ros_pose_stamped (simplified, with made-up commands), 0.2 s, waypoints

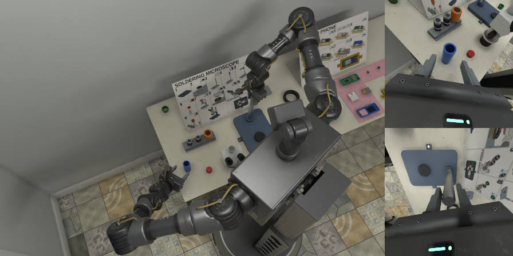R 387 -285 221, 0 0 -100, 99 -16 0, 35. L 410 192 99, 20 -76 -62, -97 -26 1, 59. Base. Camera -78 464 1704, 34 -27 -90, -70 -71 -6
right_pose: {position: {x: 0.3868, y: -0.2848, z: 0.2205}, orientation: {x: -0.761, y: -0.649, z: -0.002, w: 0.000}}
right_gripper: {position: 0.0351}
left_pose: {position: {x: 0.4101, y: 0.1917, z: 0.0995}, orientation: {x: 0.715, y: -0.545, z: 0.345, w: 0.268}}
left_gripper: {position: 0.0595}
base: {forward: 0.0000, left: 0.0000, turn_left: 0.000}

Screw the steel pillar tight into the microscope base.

right_pose: {position: {x: 0.3867, y: -0.2847, z: 0.2208}, orientation: {x: -0.895, y: -0.445, z: -0.002, w: 0.000}}
right_gripper: {position: 0.0155}
left_pose: {position: {x: 0.4103, y: 0.1915, z: 0.0995}, orientation: {x: 0.715, y: -0.545, z: 0.345, w: 0.268}}
